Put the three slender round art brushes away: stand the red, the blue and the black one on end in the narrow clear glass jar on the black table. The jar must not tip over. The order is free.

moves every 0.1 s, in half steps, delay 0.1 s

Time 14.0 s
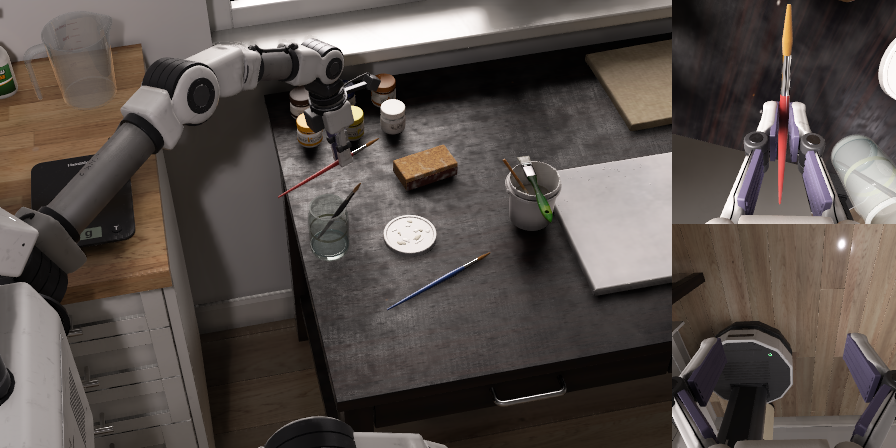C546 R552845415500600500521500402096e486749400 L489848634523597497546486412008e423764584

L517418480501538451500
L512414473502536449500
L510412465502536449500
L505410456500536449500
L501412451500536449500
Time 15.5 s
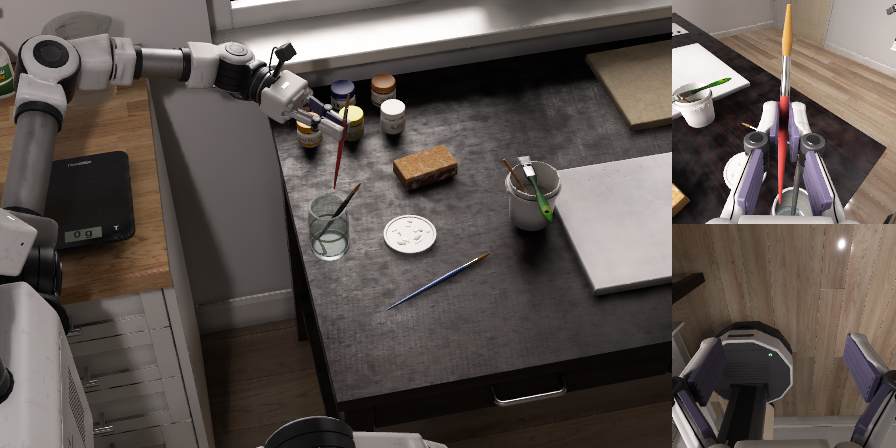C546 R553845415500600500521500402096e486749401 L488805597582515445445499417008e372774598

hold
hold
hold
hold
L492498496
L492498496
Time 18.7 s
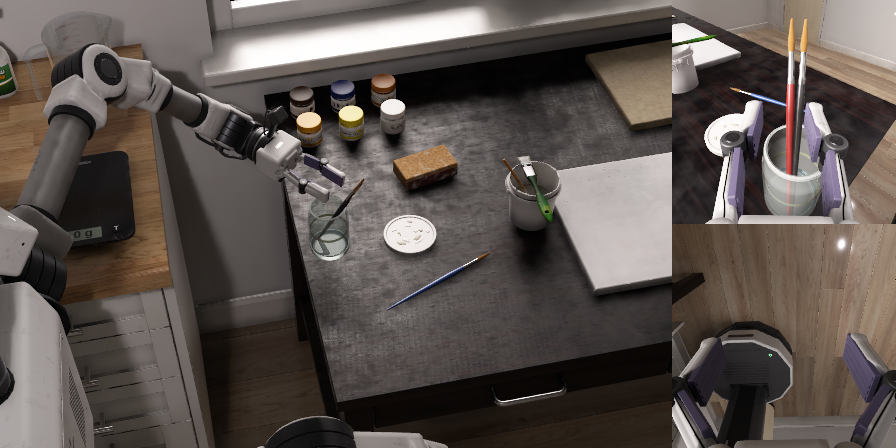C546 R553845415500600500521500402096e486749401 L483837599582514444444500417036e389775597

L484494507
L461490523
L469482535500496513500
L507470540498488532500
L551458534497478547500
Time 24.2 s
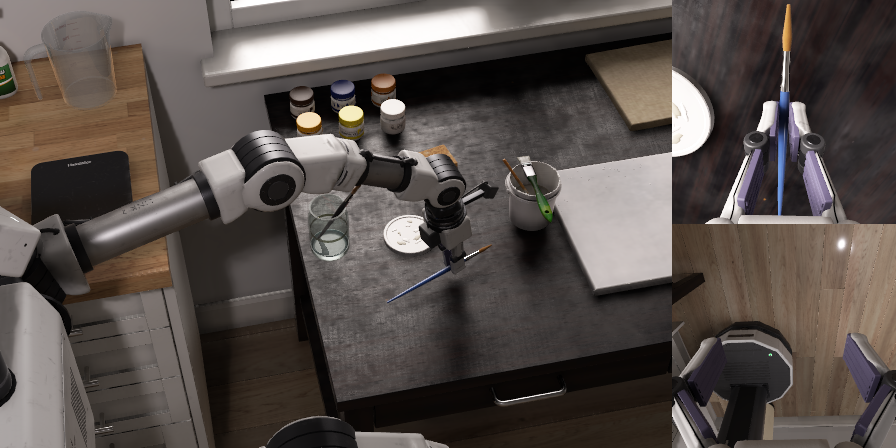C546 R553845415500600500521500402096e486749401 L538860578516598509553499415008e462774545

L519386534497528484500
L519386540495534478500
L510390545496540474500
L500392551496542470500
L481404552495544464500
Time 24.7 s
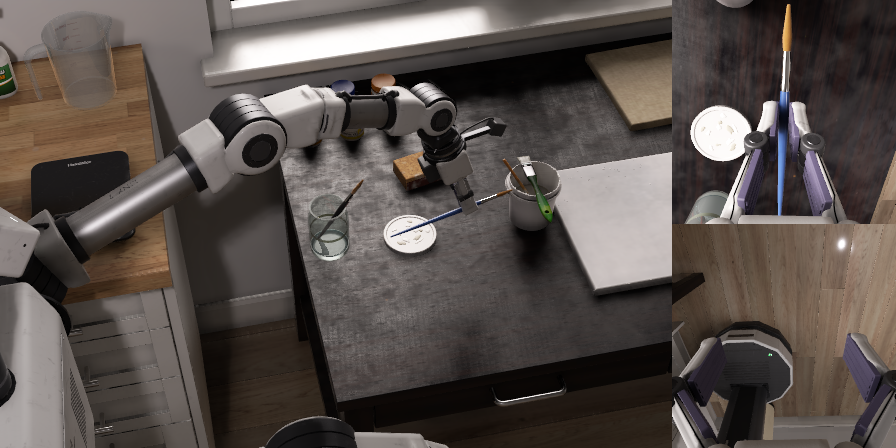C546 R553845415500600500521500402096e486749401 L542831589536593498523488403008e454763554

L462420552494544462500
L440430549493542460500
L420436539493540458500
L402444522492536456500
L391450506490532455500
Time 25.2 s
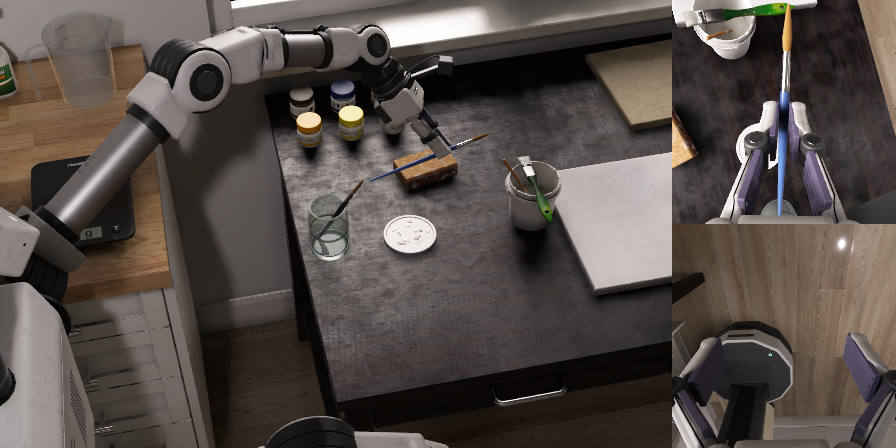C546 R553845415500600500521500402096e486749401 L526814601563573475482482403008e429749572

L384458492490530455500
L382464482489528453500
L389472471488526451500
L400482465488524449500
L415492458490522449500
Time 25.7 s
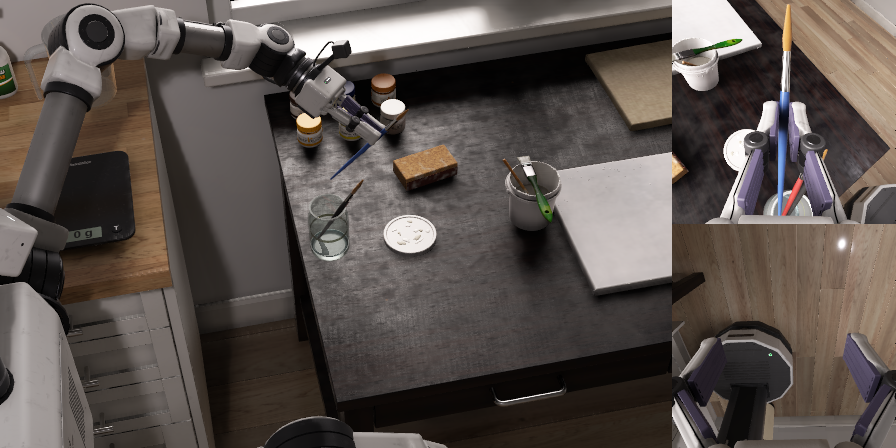C546 R552845415500600500521500402096e486749401 L498806596580538453454487412008e387755592

L431500455490518449500
L451504459492512456500
L466504467496508468500
L479502480499506484500
hold
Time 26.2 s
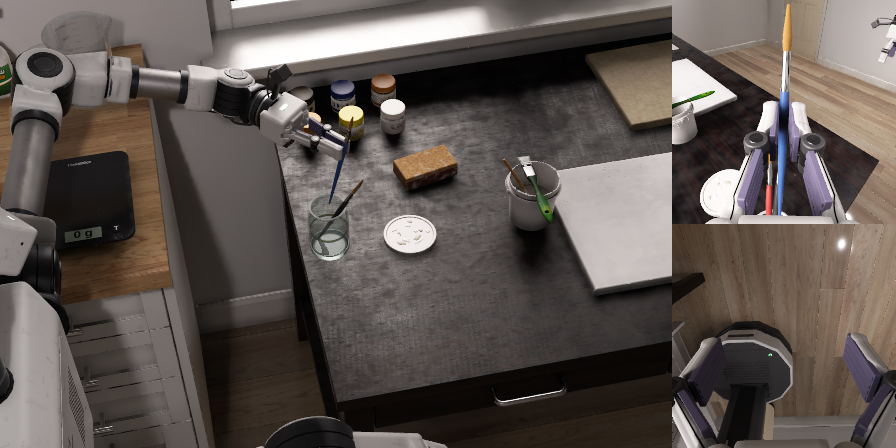C546 R552845415500600500521500402096e486749400 L488806588582507444444500417008e370780598

hold
L494496496500500500500
hold
hold
hold
hold
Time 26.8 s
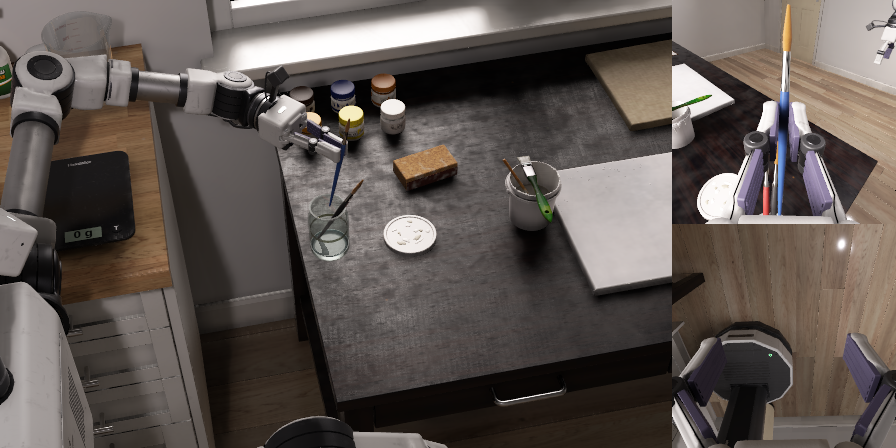C546 R552845415500600500521500402096e486749401 L488806588582507443443500418008e370780598

L489514499
L484530503
L480548504
L480556504
L482560504503498501500
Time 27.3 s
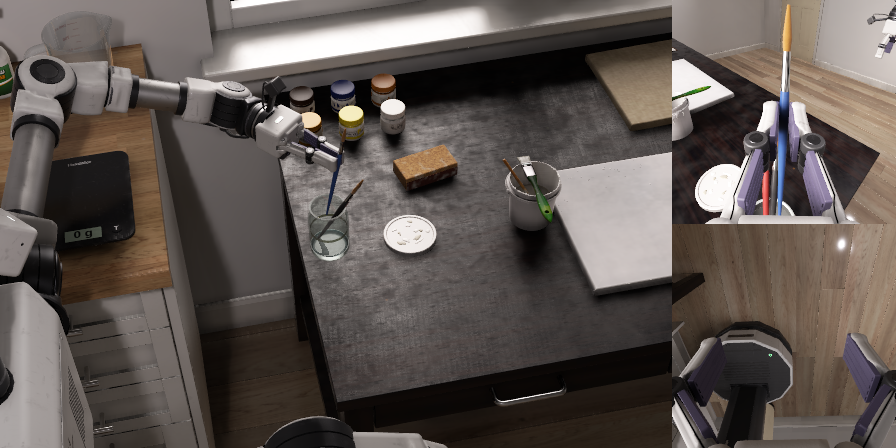C546 R552845415500600500521500402096e486749401 L485816589582507443443500418008e370782598

L483560506
L483560506
L485560505
L487552504
L488544502
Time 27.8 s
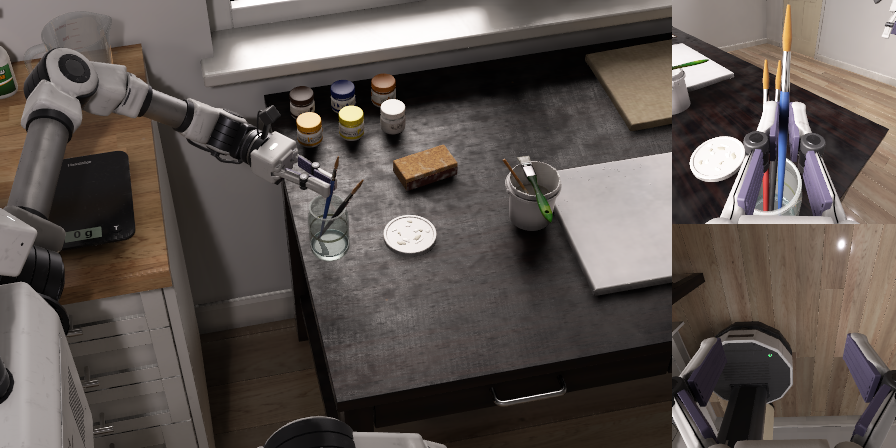C546 R553845415500600500521500402096e486749401 L482832591583507444444500417008e380778598

L490530501
L493520498
L495508497
hold
hold
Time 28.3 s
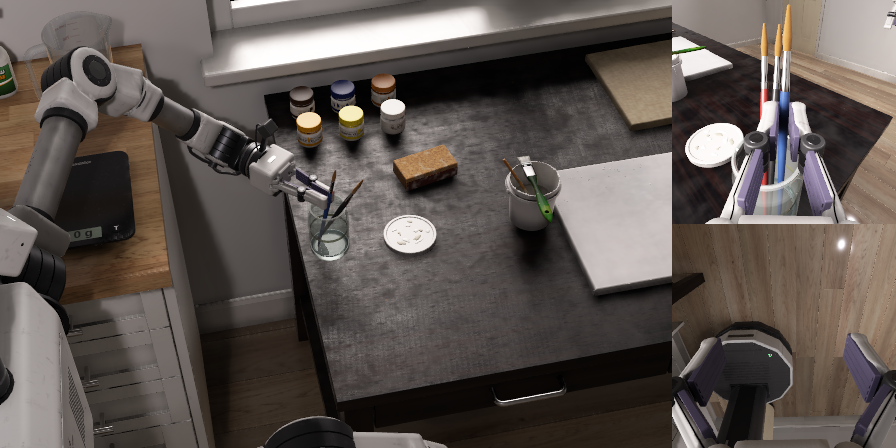C546 R552845415500600500521500402096e486749401 L481837592583507444444500417008e385778598

hold
L497498499501500502528
hold
hold
L497496499500500500500
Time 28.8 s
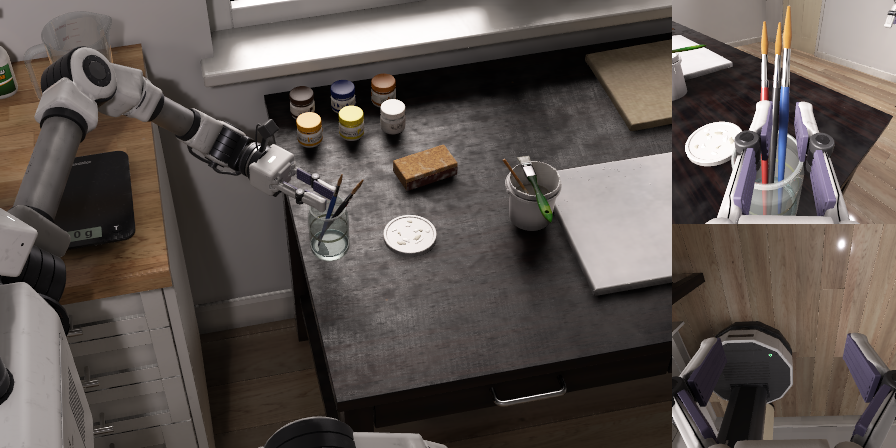C546 R553845415500600500521500402096e486749401 L481838592583508444444500417036e385778598

L494496500
L480492509500502500500
L465486522500504500500
L450472535500508500500
L443460544500514500540
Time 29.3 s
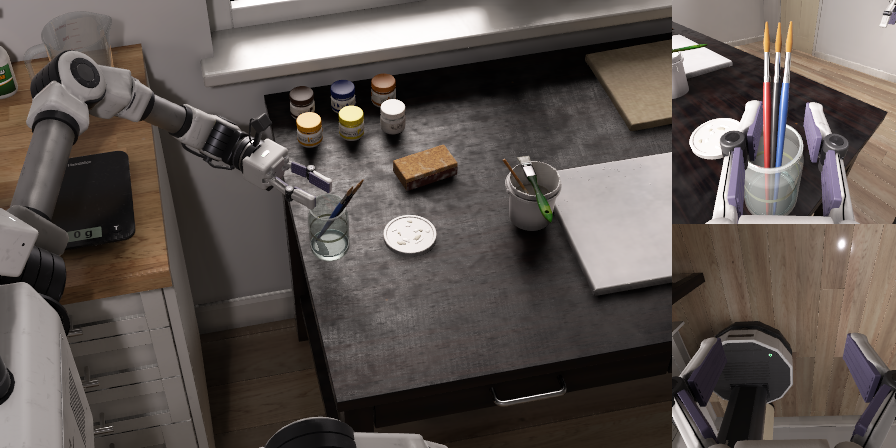C546 R553845415500600500521500402096e486749401 L475835597581508442442500419036e376782599

L443448544500520500540
L450442540500522500540
L463446529500520500533
L473456519500518500500
L484472507
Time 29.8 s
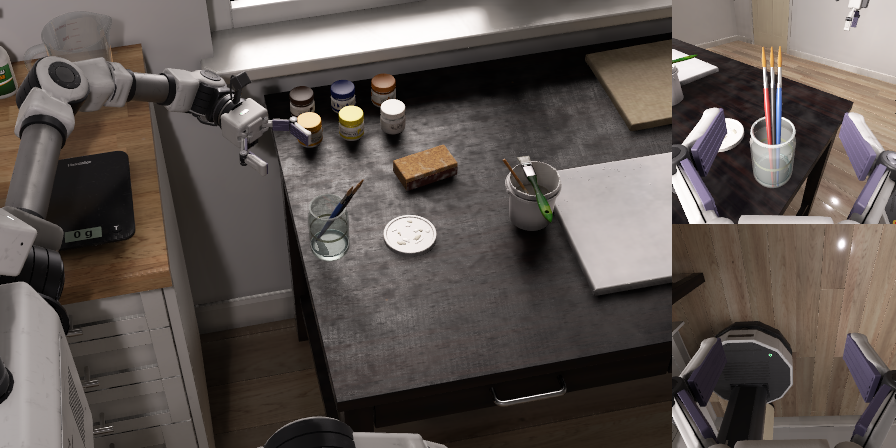C546 R553845415500600500521500402096e486749400 L465824607570509429429499430096e375782599

hold
L496492493499502498500
hold
hold
hold
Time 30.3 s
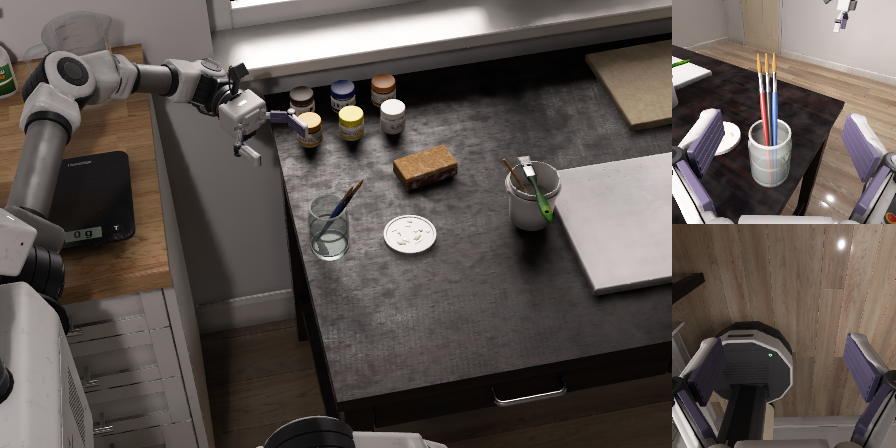C546 R552845415500600500521500402096e486749401 L464823608569508428427500431096e377780599

hold
hold
L496496493
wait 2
L496494495
hold
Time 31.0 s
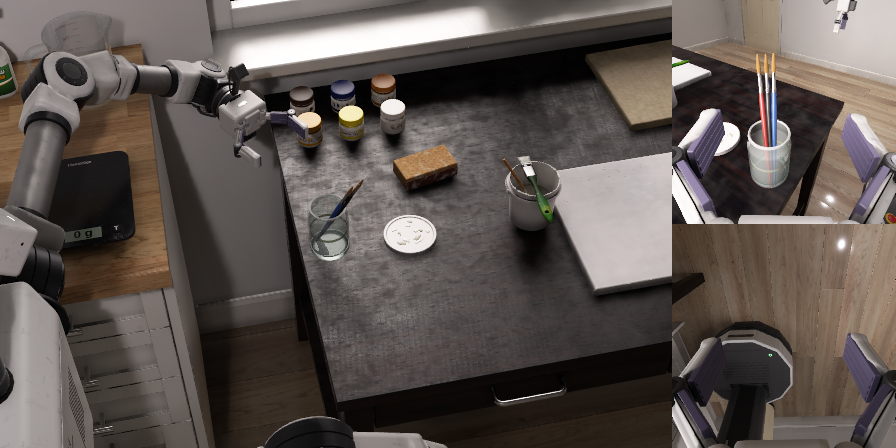C546 R552845415500600500521500402096e486749401 L464823607569508428427500431096e376781599

L496496495
hold
hold
hold
hold
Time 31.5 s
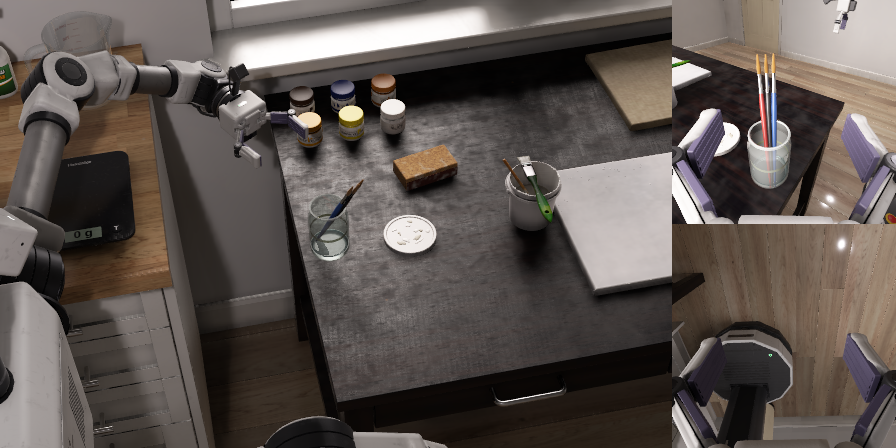C546 R552845415500600500521500402096e486749401 L464823607569508428427500431096e376781599

hold
hold
hold
hold
hold
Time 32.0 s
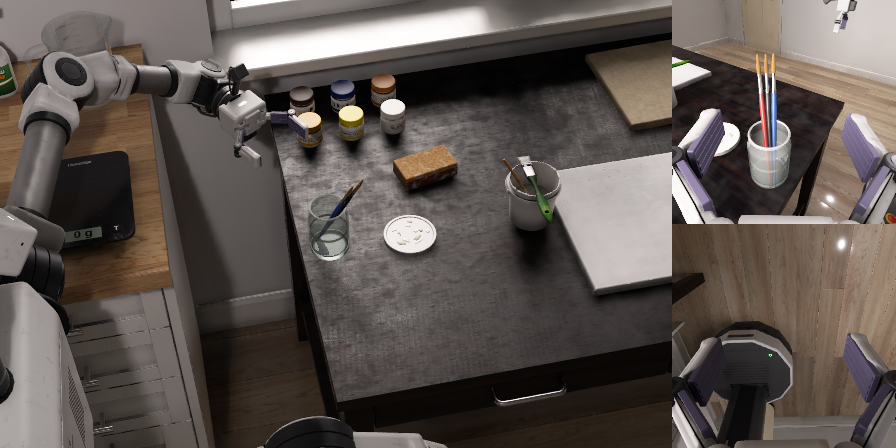C546 R552845415500600500521500402096e486749401 L464823607569508428427500431096e376781599

done
